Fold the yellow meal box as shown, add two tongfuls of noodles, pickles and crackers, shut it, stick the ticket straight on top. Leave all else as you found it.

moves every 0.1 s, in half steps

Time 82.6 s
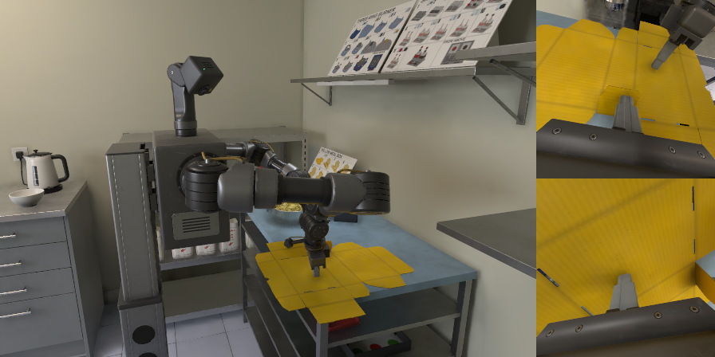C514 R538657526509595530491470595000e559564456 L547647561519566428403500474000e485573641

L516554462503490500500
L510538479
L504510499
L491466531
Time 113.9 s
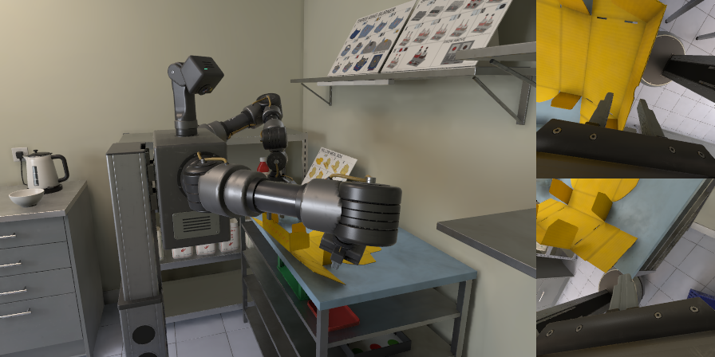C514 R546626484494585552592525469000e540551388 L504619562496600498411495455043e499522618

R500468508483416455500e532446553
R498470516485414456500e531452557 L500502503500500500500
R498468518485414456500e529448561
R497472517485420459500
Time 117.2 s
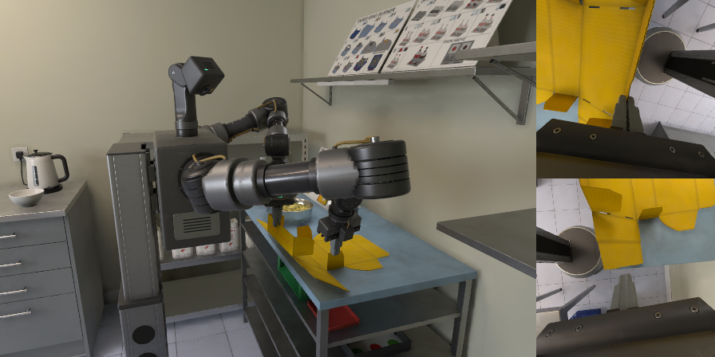C514 R546618487497594535590487542000e548537404 L505625557495600498407495464001e505526610

L531500458500508500500
L531500458500508500500
L530498459499506499533
L519500473499504499500
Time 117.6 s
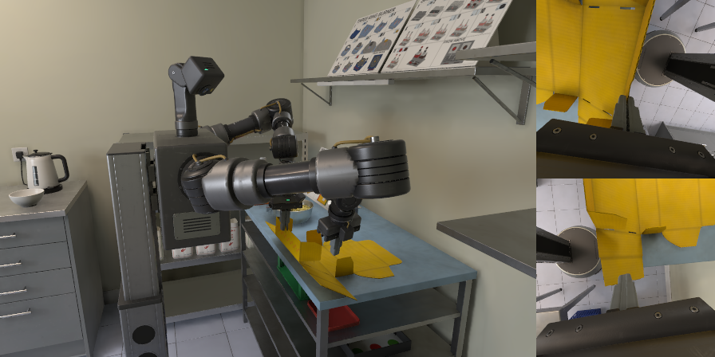C514 R546618487497594534590487542000e548537404 L511625548495600499405494469001e509527602

L507500490
hold
hold
hold
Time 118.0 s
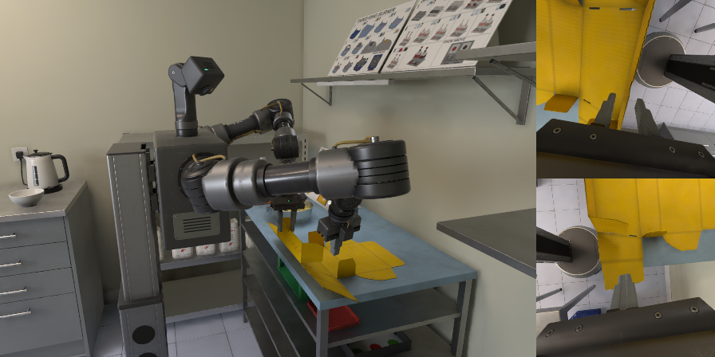C514 R546618487497594535590487542000e548537404 L513625546495600498405495470034e510527601

R499500507499494499500 L500494500
R495498544493464493500 L499468501
R491496585487432484500 L497442511e476450515
R488496613485414479500 L502446548490500493500e453458569
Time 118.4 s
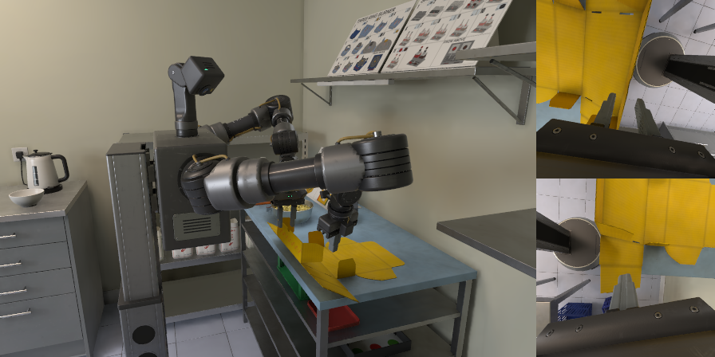C514 R545618495494595530577485562000e553534416 L513619546495600498405495470034e508522602

R485498619485412479500 L508468588480500489540
R481508617485416484500 L513494610473500487540
R478520617485422490500e499486673 L519508610472500488540
R474538613486430497500e487502670 L529526601470500496528
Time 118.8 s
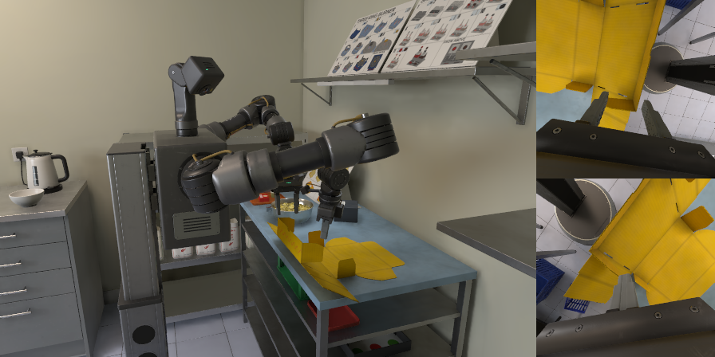C514 R541619519492599514527488596000e556529452 L515616565503598482404498471066e491525631

R474552604487438501500 L533536585470502501500
R477572585490452504500 L524530555480502503500
R483586559494470503500
R488594528499486501500
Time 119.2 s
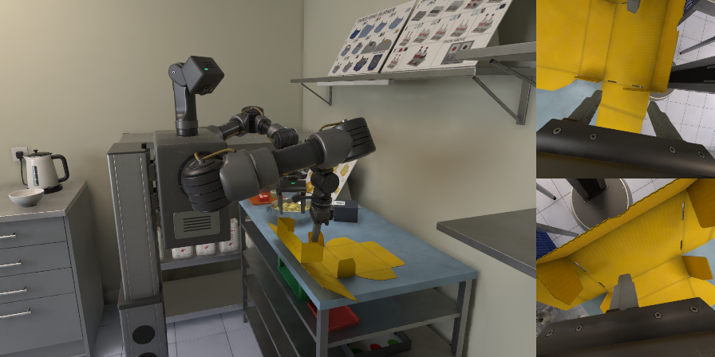C514 R537633538486599503492496600000e552537479 L520621578502595468404493472079e480535644

R493594507501496496500
R493580496506502486500
R490564496509502475500 L500500500
R489550497512504463500
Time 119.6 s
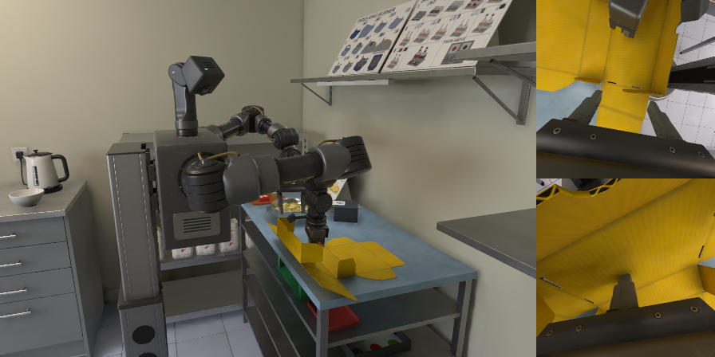C514 R535648538492600504491495599000e552548484 L520621577502595468404493472079e480535644

R487546496513504459500
R490534496512502472500
R494526497
R500520497
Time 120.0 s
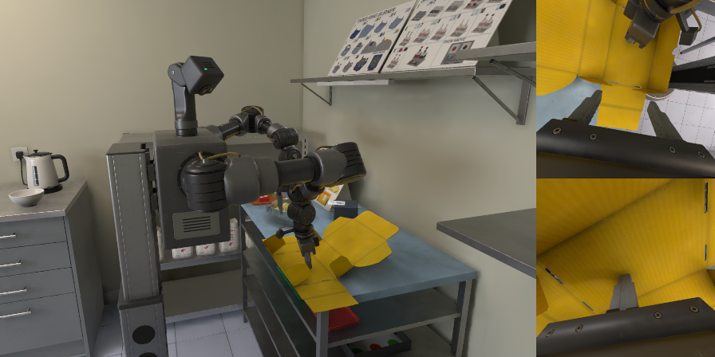C514 R533657538514598512490490599000e550553488 L520621577502595468404493472079e480535644

R501522499
hold
R501522499
hold
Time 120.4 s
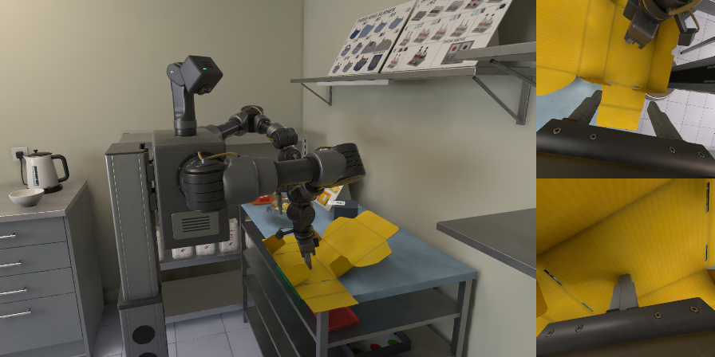C514 R533657538515598512490489599000e550553488 L520621577503595469404493472079e481535644

hold
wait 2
L504500501
L506500503
L508500503
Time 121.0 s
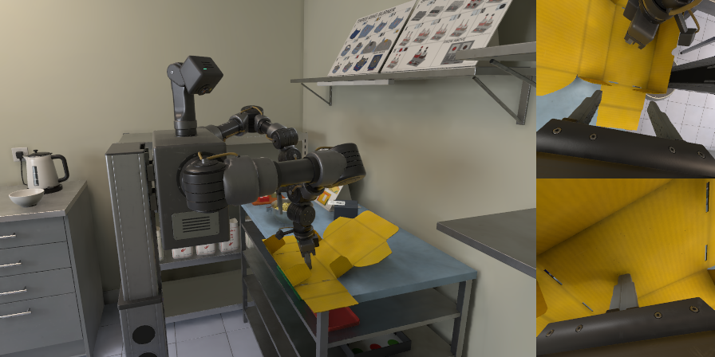C514 R533657538515598512490489599000e550553488 L520621577502595469404493472079e481535644

hold
L504502501
hold
hold
L503522492497500500531
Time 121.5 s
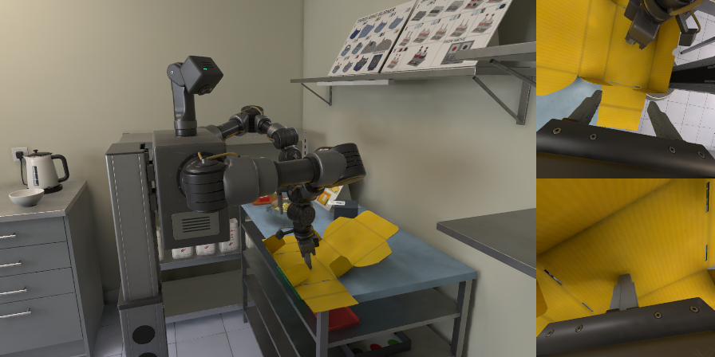C514 R533657538515598512490489599000e550553488 L520621577502595469404493472079e481535644

L504542482496498499500
L517546486500500506500
L537536497506502511500
L551524506511502517500
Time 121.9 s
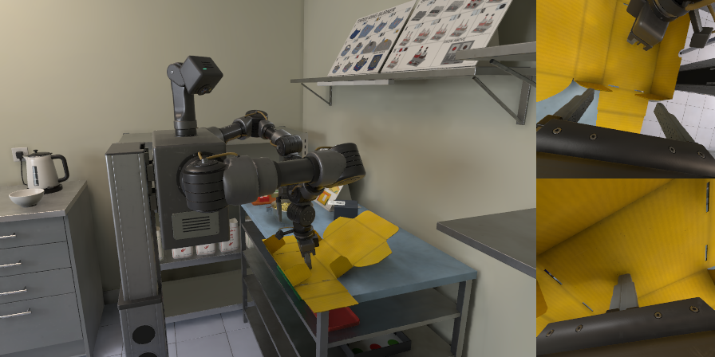C514 R533657538515598512490489599000e550553488 L523628575499595469404490472110e486540640

L556518512515502519500
L556514515515504519500e561486431
L554516515514504517500e557488430
L534536506510502510500
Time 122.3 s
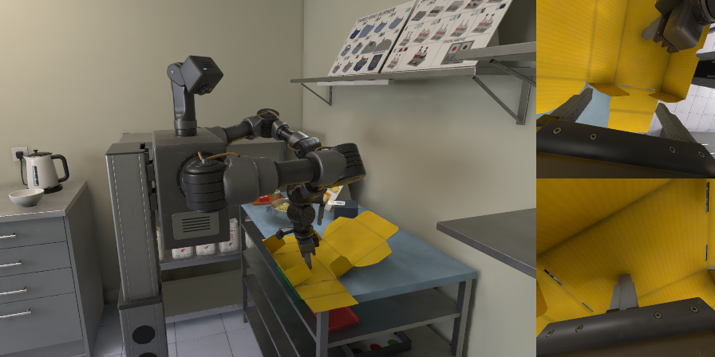C514 R533657538515598512490489599000e550553488 L532631577488597477405482473110e499538627

L511554497
L490544493501500501500
L482516493
L470492490
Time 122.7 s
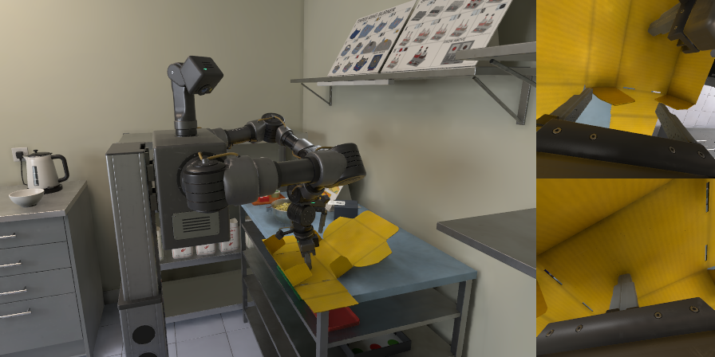C514 R533657538515598512490489599000e550553488 L533639576484597481406479473110e501543624

L463484488
L456486487
L453492487
L455500486
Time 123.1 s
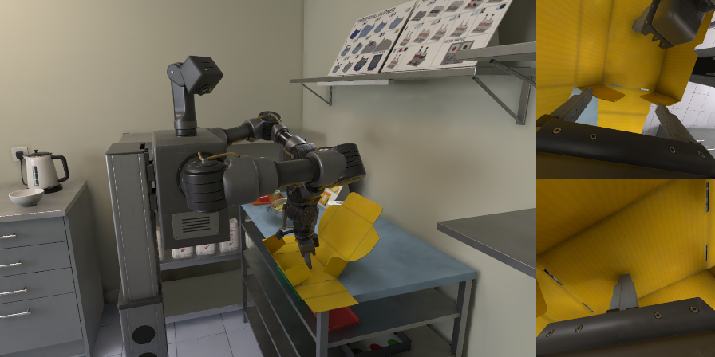C514 R533657538515598512490489599000e550553488 L524636573485597481406480473110e498541628

L458506486
L461512486500500500500
L463516488500500497500
L472518491501498496500
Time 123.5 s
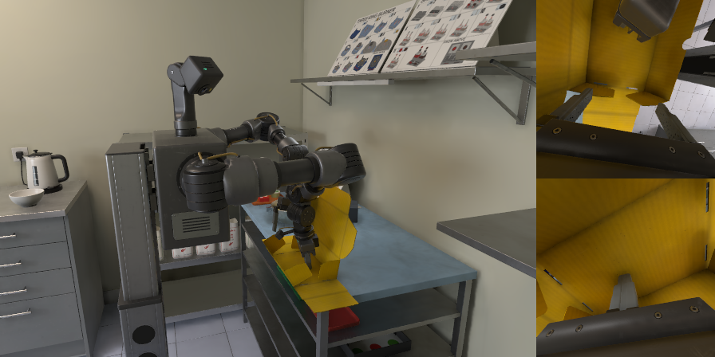C514 R533657538515598512490489599000e550553488 L516637570486597481406482473110e497542631

L477516494503498494500
L489514497503498492500
L496514499503498492500
L506510503501498493500
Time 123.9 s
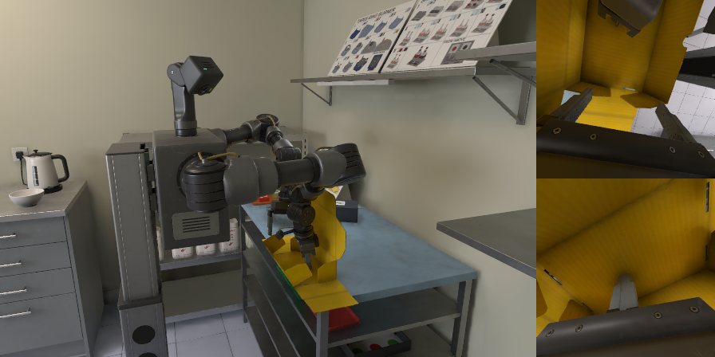C514 R533657538515598512490489599000e550553488 L513639569494598483405489471110e496544632

L511508506501500496500
L518506507501500496500
L523506509503498492500
L525506509504498490500
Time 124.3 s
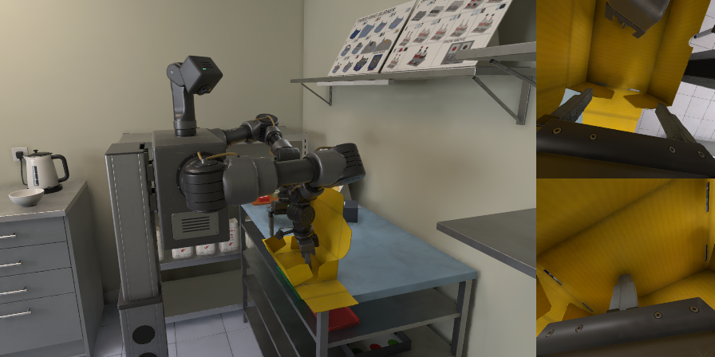C514 R533657538515598512490489599000e550553488 L514639570499599485405494470109e496544632

L523510509503498492460
L516512504501500496460e503500497
L508516503501500499460
L504518501
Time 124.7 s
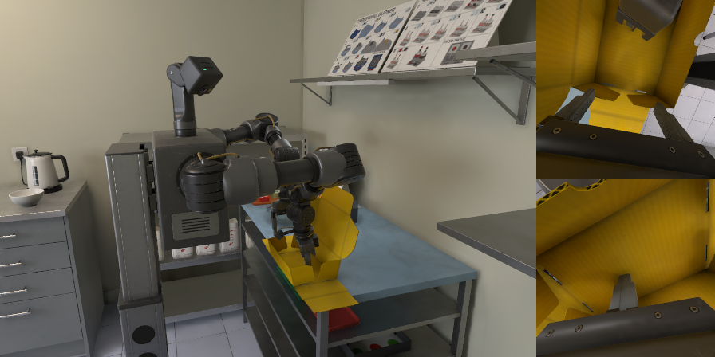C514 R533657538515598512490489599000e550553488 L517640571505599487405500469095e496543631

L504516501500500500460
L504514501499500501465
L506512503
L506514503
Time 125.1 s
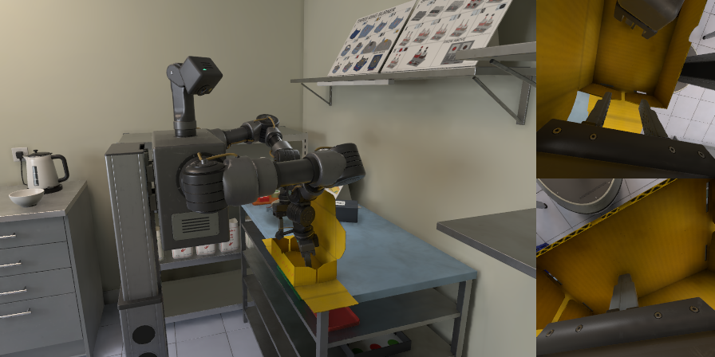C514 R533657538515598512490489599000e550554488 L517641571504599486405499469046e496544631

L508516503
L508516503
L508518503
hold
hold
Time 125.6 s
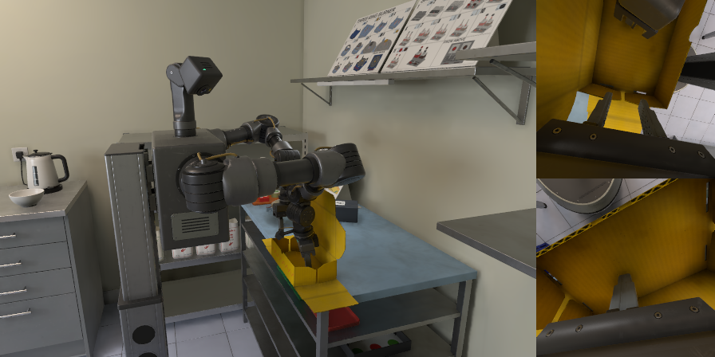C514 R533657538515598512490489599000e550554488 L517641571503599486405499469046e496545631

R496484493504500504500
R492446483510502507500
R493414462520514514500
R496408442525528523500
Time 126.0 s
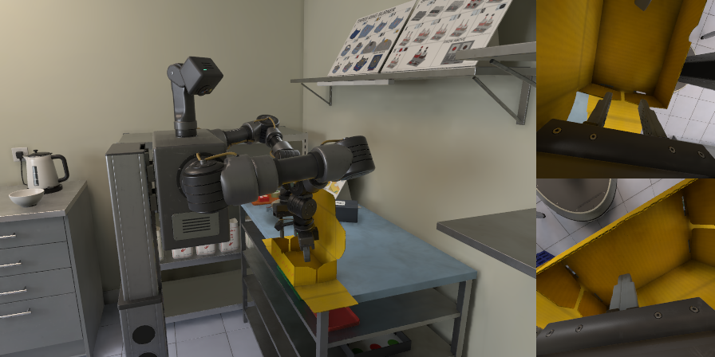C514 R531645532510597521497479598000e554547479 L517641571503599486405498470046e496545631

R502416425525544531500e535454342
R506432421521556536500
R510458425511574537500
R512484435501588538500
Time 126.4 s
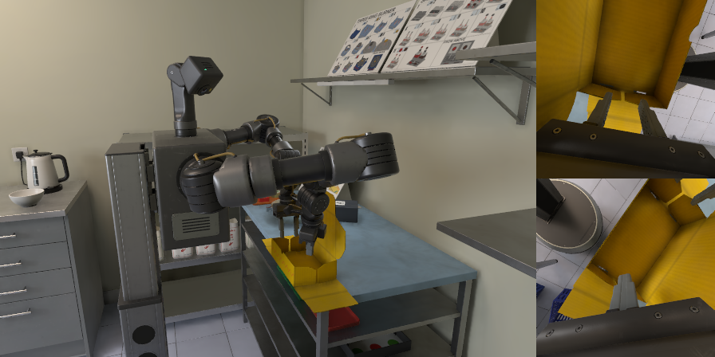C514 R532633517500595531545472585000e559541449 L517641571503599486405499470046e496545631

R513500439495596541500
R515504441494596540500e496504425
R516506436494596540500e492504421
R515506438494596540500
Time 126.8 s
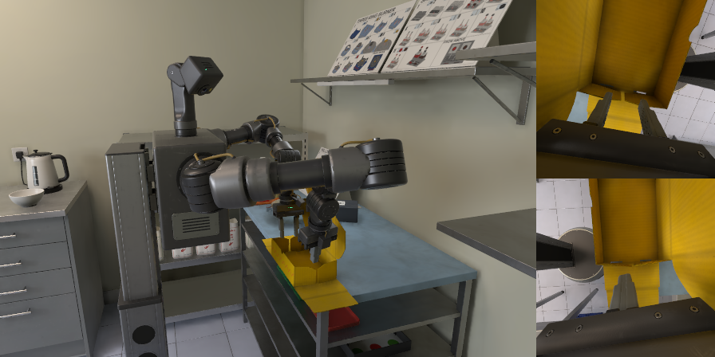C514 R534634504494595530593494537000e558542433 L517641571503599486405499470046e496545631

R513506439494596540500
R512510438494596540500
R510520431494596537500e475520412
R508532419491598537500
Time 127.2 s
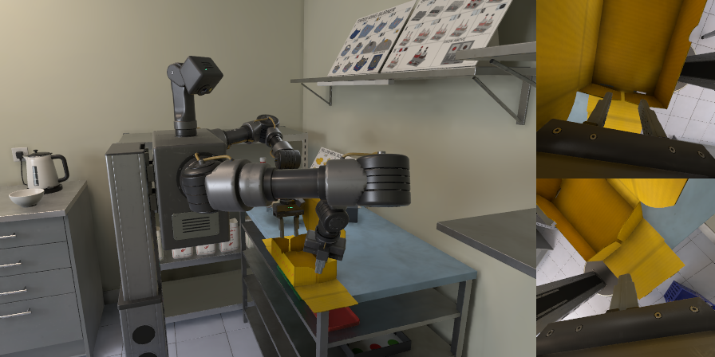C514 R535636490490594533593520470000e554546415 L517641571503599486405499470046e496545631

R504546410490596535500
R499556405488596534500
R499562402488596534500
R499558411488590531500e450534418
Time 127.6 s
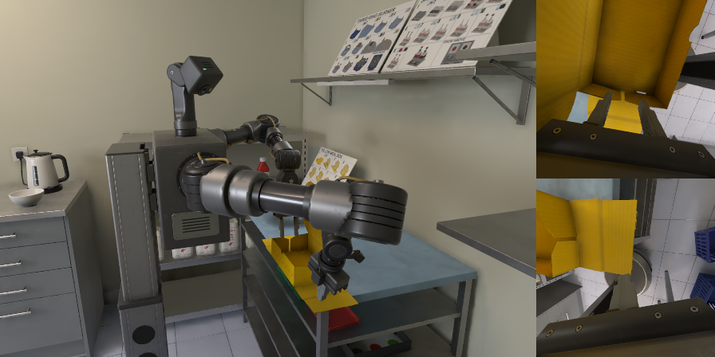C514 R535645473489594533554533423000e545554395 L517641571503599486405499470046e496545631

R499540442493558521500e465518450
R502516479497522508500
hold
L507518504
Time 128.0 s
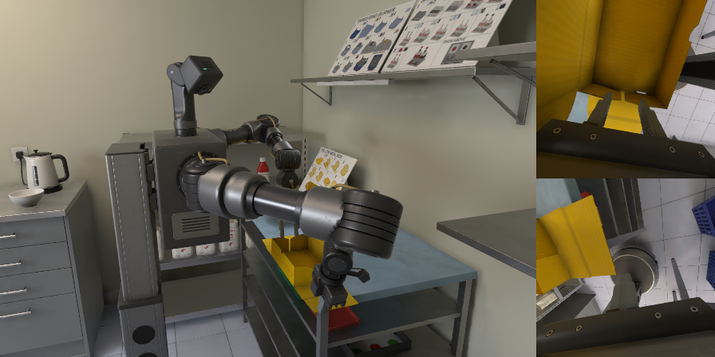C514 R534650466489594533529535411000e540556388 L517641571503599486405499470046e496544631

hold
hold
hold
R507502504
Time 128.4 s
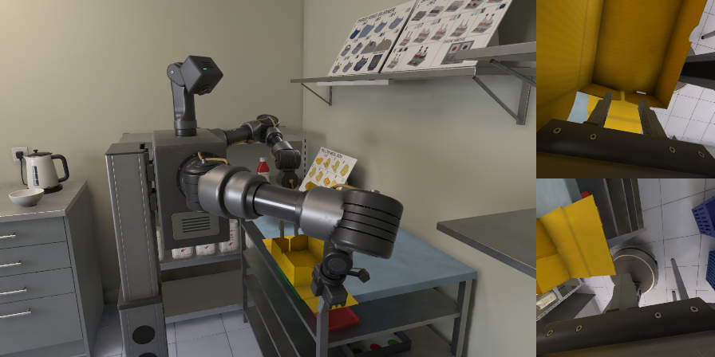C514 R534650465489594533529535411000e540556388 L517641571503599486405499470046e496545631

hold
hold
hold
R498542513518500507500
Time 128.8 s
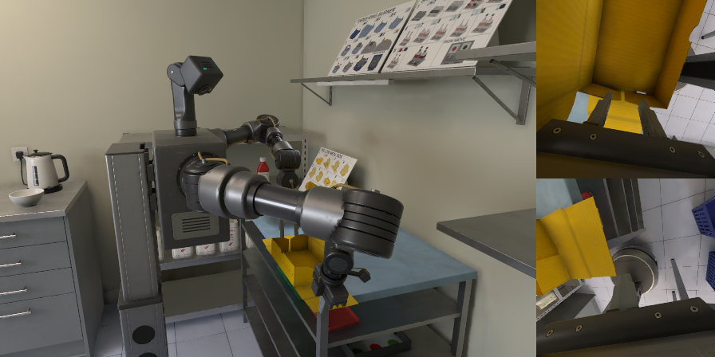C514 R535651466489593534529536411000e541556389 L517641571503599486405499470046e496545631

R494580525538502513500
R490596538549502516500
R490580552551500515500
R487548555535500510500
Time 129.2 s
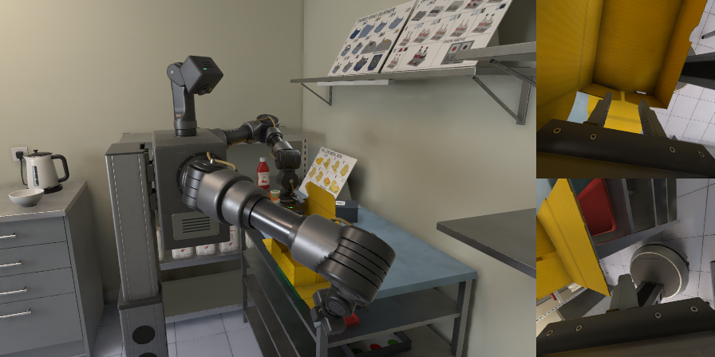C514 R532668474480577561524564427000e536572385 L517641571503599486405499470046e496545632

R488512545
R494478534e510494510
R496462524e508480503
R494456525
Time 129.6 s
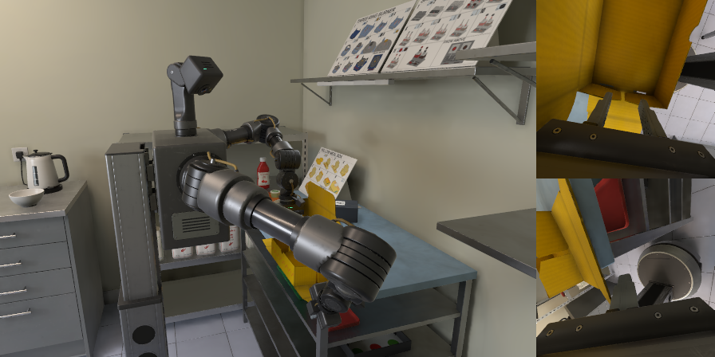C514 R530663481480574564523567429000e537574387 L517641571503599486405499470046e496545631

R491462531
R488478545
R488492554501500501500
R495488544504500501500
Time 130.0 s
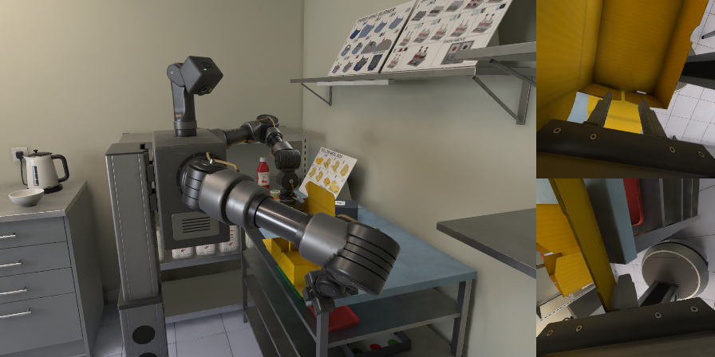C514 R528659489479574564523567430000e541573391 L517641571503599486405499470047e496545631

R504470530506500503500
R520456528507502501500
R534452540508504500540
R546458553507506496540e520480523 L506520503
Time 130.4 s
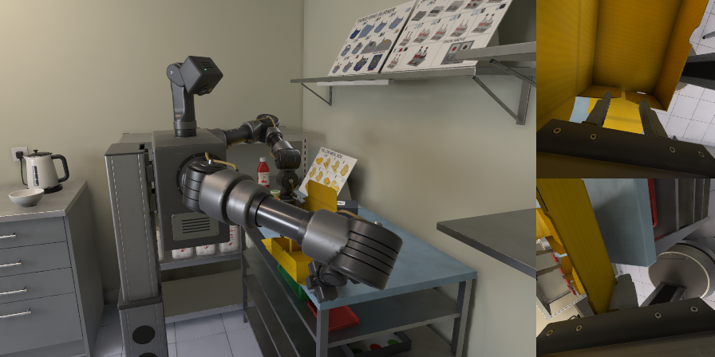C514 R530652493480571567521570432000e542571392 L517641570504599487405499469049e496544631

R553466560507508493540e522484528
R553480554510510493540
R551490540513512493532
R536490537513512493500
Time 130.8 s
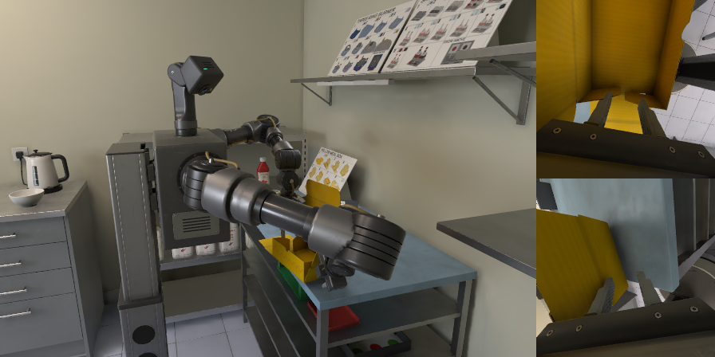C514 R540647503487567573521574436040e545570397 L518641571504599486405499469045e496544631

R522482543513512493500
R507472544509512494500
R498464541506510494500
R497474525
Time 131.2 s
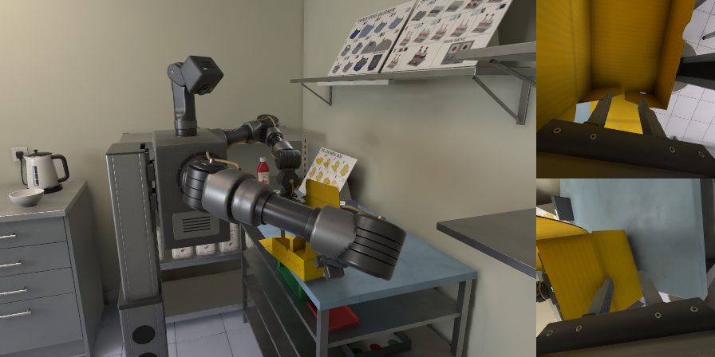C514 R542640512496563578520577439043e546572399 L518641571504599486405499469045e496544631

R500490508
R501500501500500500500
hold
hold
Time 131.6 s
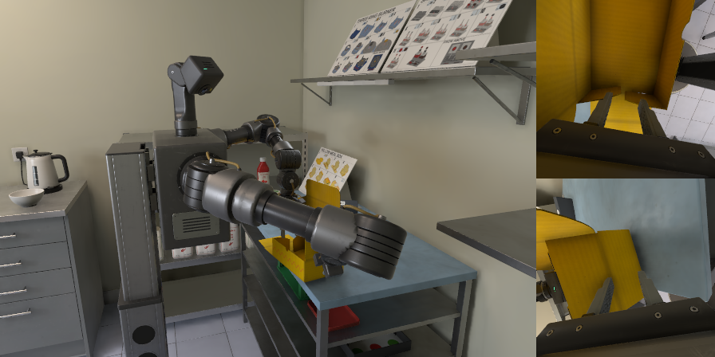C514 R542640512497563578520577439043e547571400 L518641571504599486405499469045e496544631

hold
R505494525493490493503
R508490548487482487500
R514492560485486484500e543466581
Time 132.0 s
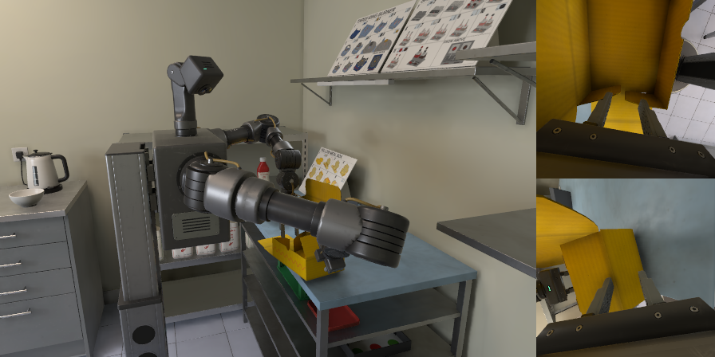C514 R543639515495566575527573437044e550569406 L518641571504599487405500469046e496544631

R514502557480496483500
R515518550459506470500
R522526534437508456495
R527524521430508449500e528398739
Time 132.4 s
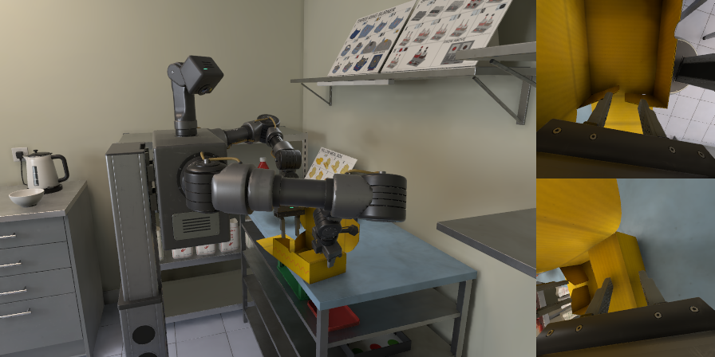C514 R547642524514585550540542418046e559559431 L518641570504599486405499469046e496544631

R528522514434506450485e495408749
R521524504447504460500
R517526497459502470490
R514530489476502481500
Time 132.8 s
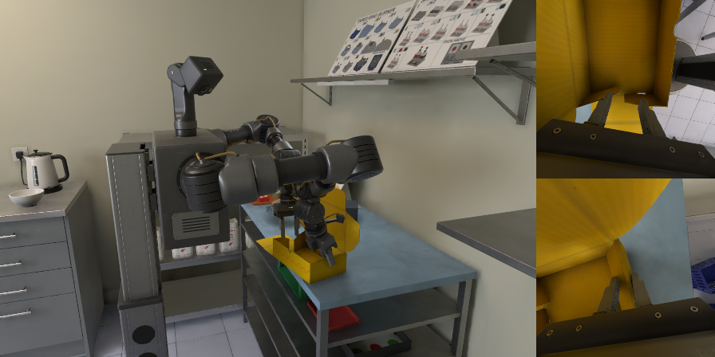C514 R549645525535591522544505410022e556546471 L518641571503599486405499469045e496545631

R511532489493502490490
R509528486497502494500
R506522489497500497500
R506512494
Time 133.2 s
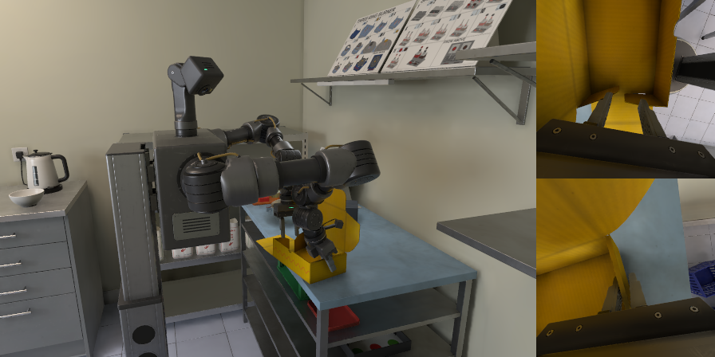C514 R551650523540590518543499410013e555550475 L518641571503599486405499469046e496545631

hold
hold
R506508500499492501494 L500496508501496499460
R506512503499486501500 L497476517500486500460
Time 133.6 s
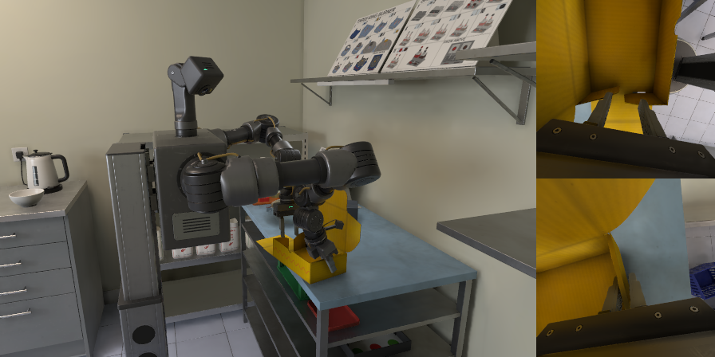C514 R551651523539590519547499412013e556550474 L517641572504599486405499467046e496544632

R506510503500488500500 L484470530496458501460
R500506503500494500497 L464476544493432504461
R499514499 L450490552490418507500e432498562
R499524499 L449494556489414508500
